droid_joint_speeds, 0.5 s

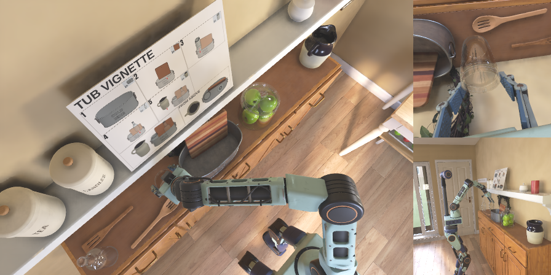R joints 27 33 65 96 -57 47 49, 635 184 229, 53 8 -84, -15 99 0, 81. Torso joints 399. Base. Camera 384 212 1154, 26 -25 -93, -70 -72 0

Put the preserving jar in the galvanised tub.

[0.65, -0.25, 0.36, 0.07, 0.36, 0.06, -0.33, 0.48, 0.000, 0.000, 0.000, 0.000]
